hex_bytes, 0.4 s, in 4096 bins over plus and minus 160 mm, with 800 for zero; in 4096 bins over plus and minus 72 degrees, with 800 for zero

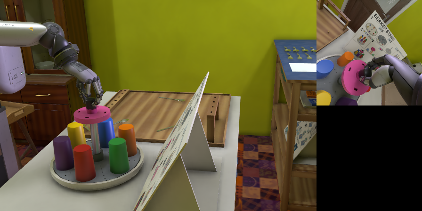R -202 332 901, -1 100 1, 89 1 -46, 22, tips 14 23 104, 20 57 105, 5 57 105, -9 35 48. Base. Camera 1336, -2 37 93, 100 4 0

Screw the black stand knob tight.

8028058027FF7FECCFEA7800800800800800800800800800800800800800800800
